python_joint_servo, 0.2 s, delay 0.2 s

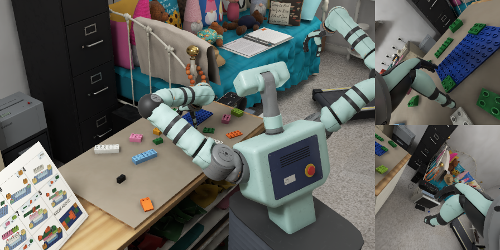R joints 70 143 -19 94 165 -101 38, 392 -430 299, 0 0 -100, 100 0 0, 50, tips 13 8 104, 20 70 105, 5 71 105. L joints 138 62 -97 120 111 -102 139, 540 110 49, 0 0 -100, -94 -35 0, 81, tips 13 10 103, 20 -89 104, 5 -89 105. Torso joints 86. Base. Camera -896 1015 1092, 72 -46 -53, -54 -84 -1
right.servo_j([1.223, 2.489, -0.336, 1.648, 2.873, -1.761, 0.655])
right.gripper.move(0.050)
right.move_thumb(0.013, 0.008, 0.104)
right.move_index(0.020, 0.070, 0.105)
right.move_middle(0.005, 0.071, 0.105)
left.servo_j([2.409, 1.075, -1.695, 2.094, 1.936, -1.774, 2.424])
left.gripper.move(0.081)
left.move_thumb(0.013, 0.010, 0.103)
left.move_index(0.020, -0.089, 0.104)
left.move_middle(0.005, -0.089, 0.105)
torso.move(0.086)
base.move(0.000, 0.000, 0.000)

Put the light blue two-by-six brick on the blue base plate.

right.servo_j([1.223, 2.489, -0.335, 1.649, 2.874, -1.761, 0.656])
right.move_thumb(0.013, 0.008, 0.105)
right.move_index(0.020, 0.070, 0.106)
left.servo_j([2.407, 1.145, -1.685, 2.142, 1.929, -1.768, 2.380])
left.gripper.move(0.065)
left.move_thumb(0.013, -0.002, 0.104)
left.move_index(0.020, -0.077, 0.105)
left.move_middle(0.005, -0.077, 0.105)
